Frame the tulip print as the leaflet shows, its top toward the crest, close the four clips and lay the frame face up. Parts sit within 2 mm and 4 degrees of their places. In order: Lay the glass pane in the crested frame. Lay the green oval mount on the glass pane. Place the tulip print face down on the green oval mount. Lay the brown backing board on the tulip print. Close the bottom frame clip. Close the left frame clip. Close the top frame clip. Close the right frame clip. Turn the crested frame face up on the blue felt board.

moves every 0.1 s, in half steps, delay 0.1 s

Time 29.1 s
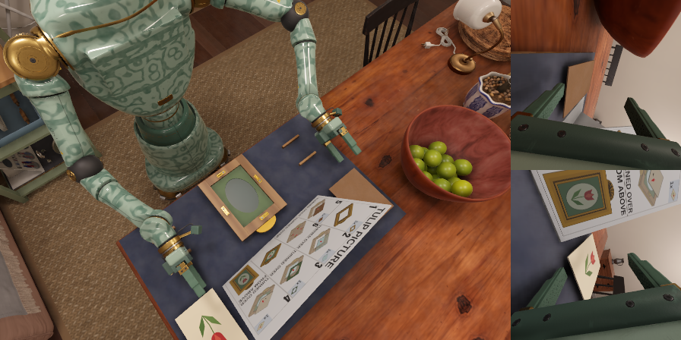C566 R468704249562520424513402485100e376692334 L582697352562527427517404479099e533653456

R517504479498500500500
R517504481
R515504483
R511504485
R509504490
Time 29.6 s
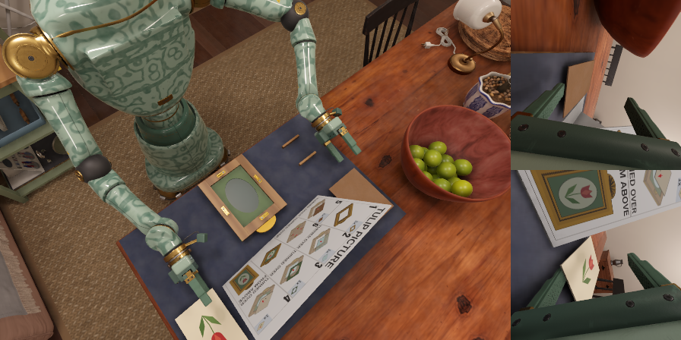C566 R473705244562519424513402486100e384689333 L582697352562527427517404479099e533653456

hold
R502504498500500500460
R502504498500500500460
R500502498500500498460
R500500500500500498460
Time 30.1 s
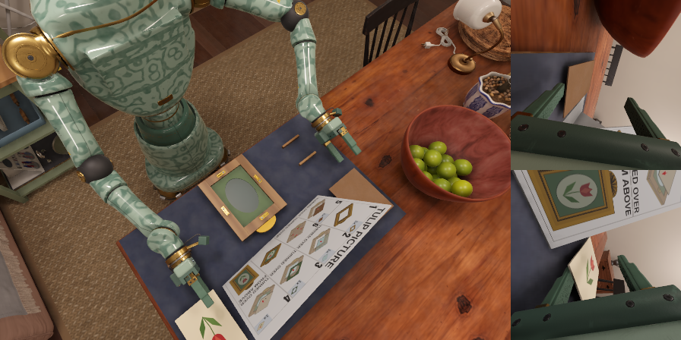C566 R474705242562520424513402485060e386688332 L582697352562527427517404479099e533653456

R500502500500500500460
R500502500500500500479
hold
hold
hold
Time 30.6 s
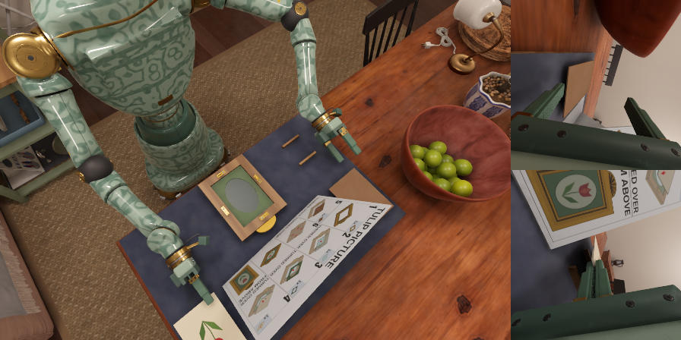C566 R474705242562520424512402485002e385688332 L582697352562527427517404479099e533653456

R500500500
R500498500
R500496500
R500490500
R498482500
R490470505496498508500
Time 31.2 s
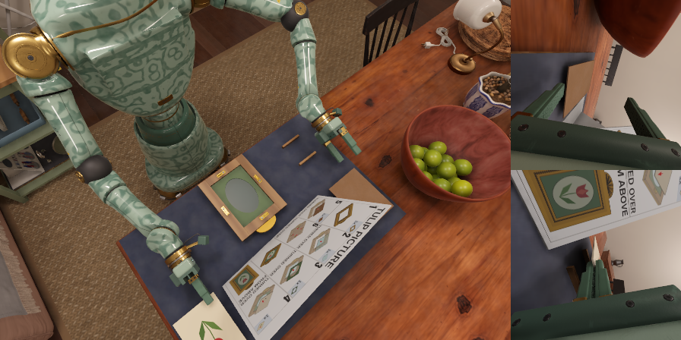C566 R474704242562520424512402485002e385688331 L582697352562527427517404479099e533653456

R475458515489496519500
R458456532480488537500e414476455
R443464551471480558500e393458446
R432476568466474572500e387444448
R429484582461468580500e394436454
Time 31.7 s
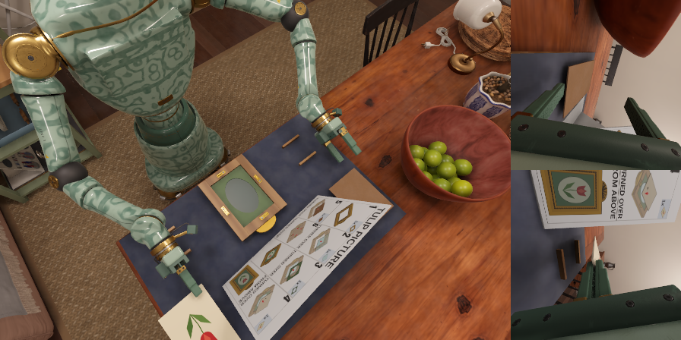C566 R463692251562528426546411504002e361681321 L582697352562527426517404479099e533653456

R433488596457464582500e408434463
R438490605455460580500e425436472
R448492611456456578500e445442479
R459492616456454576500e469454484
R471494621452452573500e493470488
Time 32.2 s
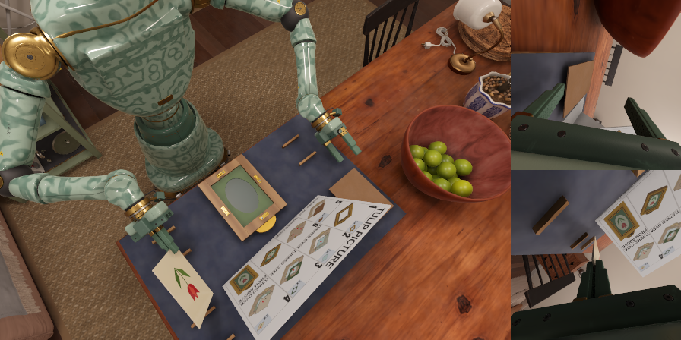C566 R448689279559546434581474553002e343667315 L582697352562527427517404480099e533653456

R487494619450450571500e517484487
R506494614450450567500e547498485
R524492610448448565500
R545492599446446563500
R567490590445444561500
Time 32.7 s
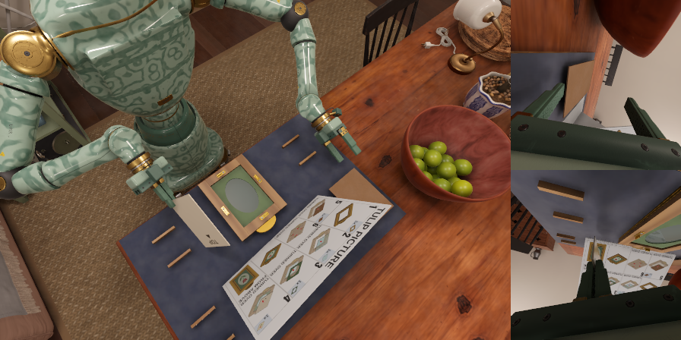C566 R447687307556554437546542578002e351666313 L582697352562527427517404479099e533653456

R586488575447446557500e638494498
R599488560449452551500e638474502
R590490543458460540500
R567492526472472527500
R537496512485484515500
